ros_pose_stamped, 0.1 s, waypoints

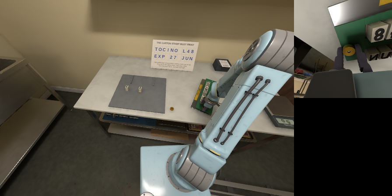R 396 -224 844, 1 0 -100, 82 -58 1, 27. Base. Camera 16 182 1450, 63 -2 -78, -4 -100 0
pose: {position: {x: 0.3958, y: -0.2243, z: 0.8436}, orientation: {x: 0.888, y: 0.459, z: 0.005, w: 0.003}}
gripper: {position: 0.0268}
base: {forward: 0.0000, left: 0.0000, turn_left: 0.000}

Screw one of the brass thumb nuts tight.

pose: {position: {x: 0.3967, y: -0.2210, z: 0.8437}, orientation: {x: 0.946, y: 0.324, z: 0.001, w: 0.002}}
gripper: {position: 0.0214}
base: {forward: -0.0001, left: -0.0002, turn_left: 0.000}
